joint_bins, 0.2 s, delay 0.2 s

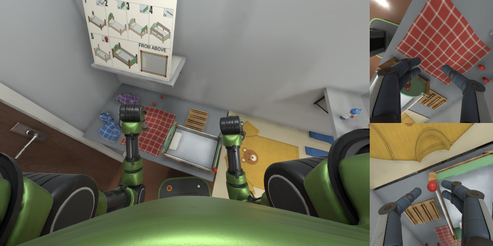R joints -4 -16 136 -25 -88 -145, 386 -244 142, 0 0 -100, -80 61 0, 40, tips 0 -29 145, 12 28 147, -12 28 147. L joints -5 -3 130 -11 -88 -166, 463 208 171, 0 0 -100, 98 21 0, 42, tips 0 30 145, 12 -29 147, -12 -29 147. Torso joints 617. Base. Camera 97 -4 844, 47 -3 -88, -6 -100 0

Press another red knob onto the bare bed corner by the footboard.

128 127 126 128 130 129 80 128 128 128 128 128 128 128 128 128 128 128 128 128 128 128 85 128 128 128 128 128 128 128 128 128 128 128 128 128
